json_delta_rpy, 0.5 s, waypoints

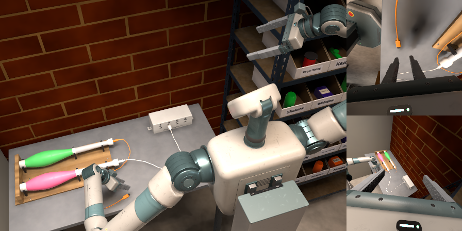R 315 -108 869, 58 59 -56, 77 -61 16, 128. L 424 432 73, 17 -50 -85, 91 42 -7, 36. Base. Camera -588 459 1600, 66 -19 -73, -30 -95 -2

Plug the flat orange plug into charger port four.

{"right": {"position": {"x": 0.1, "y": -0.2, "z": 0.0}, "rotation": {"roll": 0.1, "pitch": 0.0, "yaw": -0.1}}, "left": {"position": {"x": -28.0, "y": 17.1, "z": -36.3}, "rotation": {"roll": -1.1, "pitch": -4.5, "yaw": -5.4}}, "base": {"forward": 0.2, "left": 0.0, "turn_left": 0.0}}
